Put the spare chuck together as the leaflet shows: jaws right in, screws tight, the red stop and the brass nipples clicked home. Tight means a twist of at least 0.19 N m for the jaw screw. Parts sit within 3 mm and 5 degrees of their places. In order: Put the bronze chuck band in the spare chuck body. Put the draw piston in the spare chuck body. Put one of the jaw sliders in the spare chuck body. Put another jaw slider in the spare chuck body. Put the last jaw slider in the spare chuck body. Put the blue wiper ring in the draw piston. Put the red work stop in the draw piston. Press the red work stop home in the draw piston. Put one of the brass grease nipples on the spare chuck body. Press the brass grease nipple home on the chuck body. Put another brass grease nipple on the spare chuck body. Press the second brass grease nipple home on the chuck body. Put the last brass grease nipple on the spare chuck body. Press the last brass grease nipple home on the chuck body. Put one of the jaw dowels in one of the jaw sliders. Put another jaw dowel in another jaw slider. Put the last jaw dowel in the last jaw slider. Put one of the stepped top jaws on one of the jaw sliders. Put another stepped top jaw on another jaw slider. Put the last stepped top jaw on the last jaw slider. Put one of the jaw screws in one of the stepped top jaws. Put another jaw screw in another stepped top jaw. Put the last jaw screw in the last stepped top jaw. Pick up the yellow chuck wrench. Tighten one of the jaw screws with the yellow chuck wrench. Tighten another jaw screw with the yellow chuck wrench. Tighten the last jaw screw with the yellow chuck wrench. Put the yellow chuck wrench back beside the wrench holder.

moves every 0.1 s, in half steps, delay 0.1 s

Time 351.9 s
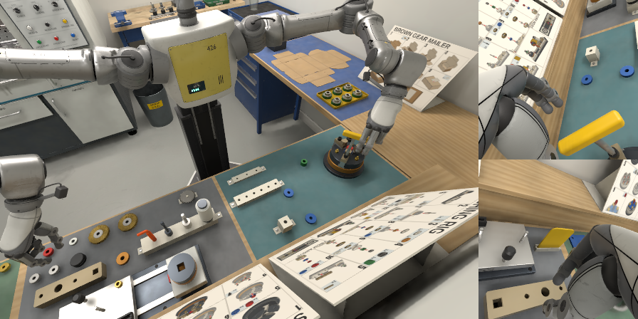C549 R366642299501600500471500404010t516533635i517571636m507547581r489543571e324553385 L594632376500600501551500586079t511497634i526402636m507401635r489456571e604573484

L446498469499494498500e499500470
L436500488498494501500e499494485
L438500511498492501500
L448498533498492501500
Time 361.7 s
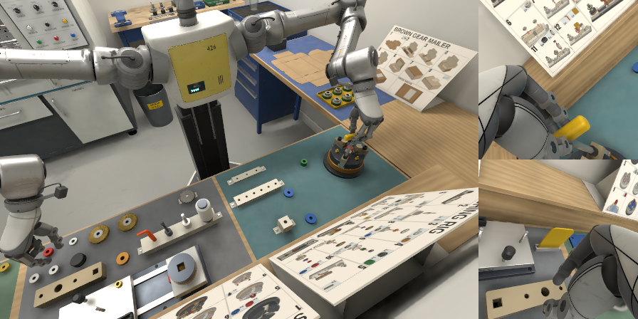C549 R366643299501600500471500404010t516533635i517571636m507547581r489543571e324553385 L590634385500600500476500597009t516467634i526441636m507441635r489454561e603569497

Lt508448469
Lt508448469
L499500503502522499500t508448469
L500500504502550499500t508448469i492530483m497524484
L501500504502574499500t508448469
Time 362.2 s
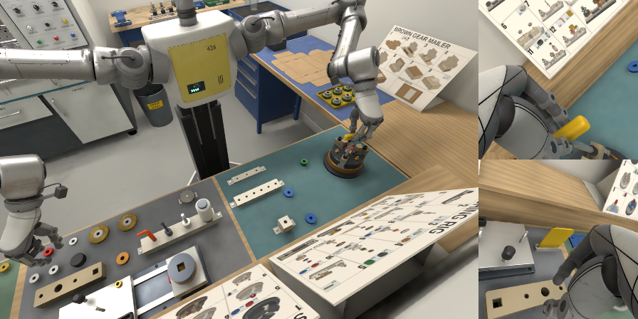C549 R365643299501600500471500404010t516533635i517571636m507547581r489543571e324553385 L590634385500600500486500599009t516467634i526441636m507441635r489454560e603569497

L503500503500586500500t508448469
L503500503501590502500t508448469m497524485
L501500502501594502500t508448469
L498500501501592502500t508448469
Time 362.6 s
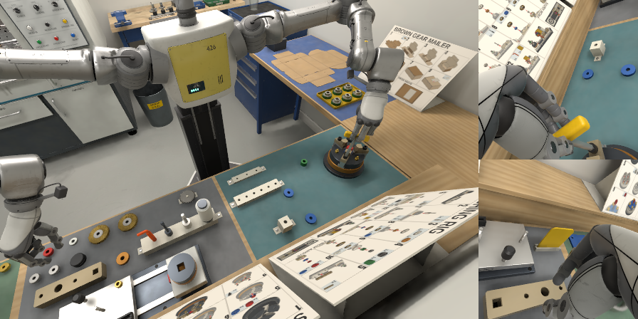C549 R365643299501600500471500404010t516533635i517571636m507547581r489543571e324553385 L591634386501600500544500590009t516467634i526441636m507442635r489454560e603567495

L499498503501582502500t508448469i492530483
L501498502502570499500t508448469
L501498502502560499500t508448469i492531483
L499498503502550499500t508448470e500512444
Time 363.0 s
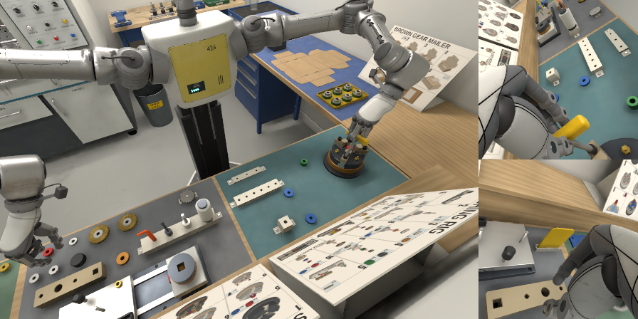C549 R366643299501600500471500404010t516533635i517571636m507547581r489543571e324553385 L590634385500600499584500554009t516467634i526441636m507442635r489454560e604572484

L501498504502538499500t508448470
L501500504502526499500t508448469i492532482
Lt508448470m497523486
Lt508448470
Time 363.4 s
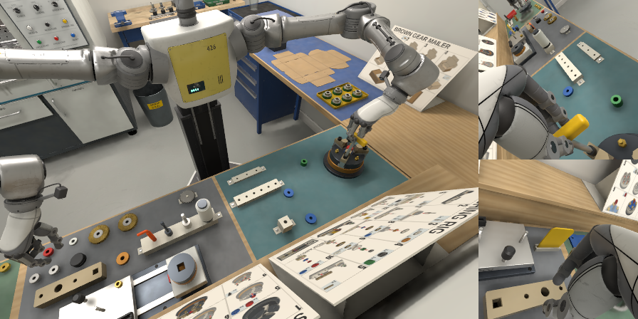C549 R365643299501600500471500404010t516533635i517571636m507547581r489543571e324553385 L590634385500600500594500534009t516467634i526440636m507442635r489454560e604574476

L503500503t508448470
Lt508448470
L503500503499498498500t508448470
L503500503499484498500t508448470
L503498503500476500500t508448470
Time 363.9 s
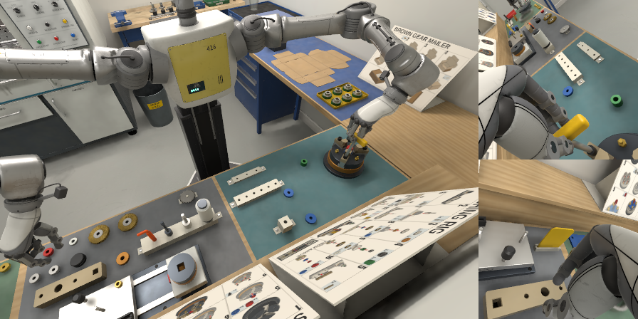C549 R365643299501600500471500404010t516533635i517571636m507547581r489543571e324553385 L590634385500600500593500536009t516467634i526441636m507442635r489454560e604574476

L501498504500480500500t508448470
L501496504t508448470
L501490504499498498500t508448469
L501482502t508448469
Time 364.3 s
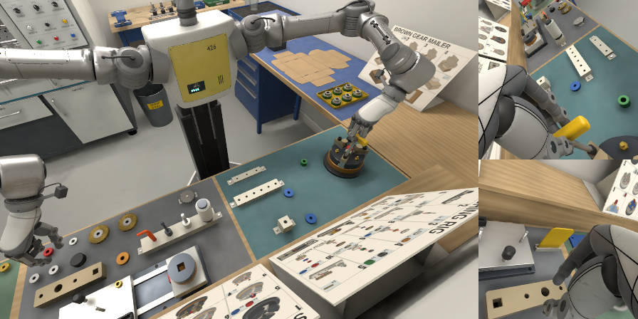C549 R366642299501600500471500404010t516533635i517571636m507547581r489543571e324553385 L590634385500600500588500547009t516467634i526441636m507442635r489454560e604573480

L499474503t508448470
L496472500500496500500t508448470
L486474490500490500500t508448469
L472478477499480498500t508448470
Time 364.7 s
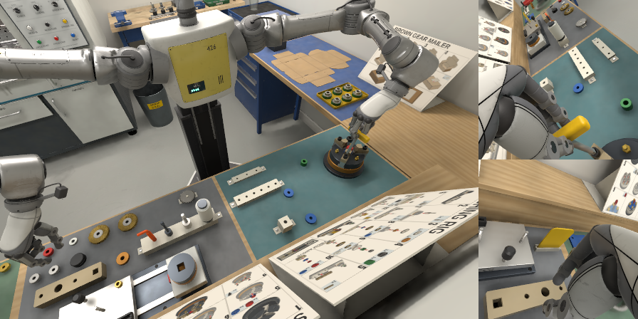C549 R366642299501600500471500404010t516533635i517571636m507547581r489543571e324553385 L590630385500600500588500548009t516467634i526442636m507441636r489454560e604572480

L455486461499470498500t508448470
L443494451499464498500t508448470
L437500447499460498500t508448470e497492471
L437502447499460496500t508448470i491532482e497490469
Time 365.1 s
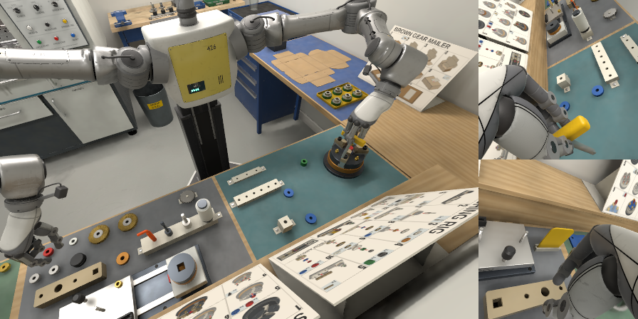C549 R366643299501600500471500404010t516533635i517571636m507547581r489543571e324553385 L581627376502600501575498566009t516467634i526442636m507441636r489454560e604570478

L437504447497460497500t508448470e496494461
L436506445497460497500t508448470
L437508447497460499500t508448470
L437510447497460499500t508448470
